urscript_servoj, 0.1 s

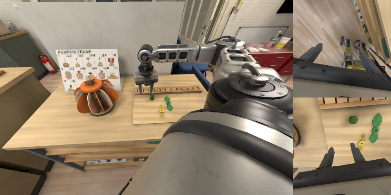R joints 79 79 -85 114 -94 85 70, 373 -363 141, 0 0 -100, -58 -82 -1, 48. L joints 112 71 -83 135 -65 104 -113, 280 250 302, 0 0 -100, 0 -100 0, 110. Torso joints 453. Base. Head -48 45. Camera 94 -60 508, 47 -52 -71, -74 -67 0
servoj([1.3745, 1.3795, -1.4781, 1.9831, -1.6441, 1.4881, 1.2200]) # right
rq_move(144) # right
servoj([1.9476, 1.2437, -1.4406, 2.3499, -1.1306, 1.8215, -1.9705]) # left
rq_move(0) # left
set_torso([0.453])
set_base([0.000, 0.000, 0.0000])
set_head([-0.8356, 0.7867])

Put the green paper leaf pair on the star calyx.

servoj([1.3026, 1.5583, -1.5045, 2.0141, -1.6602, 1.3841, 1.1663]) # right
set_base([0.000, 0.000, 0.0002])
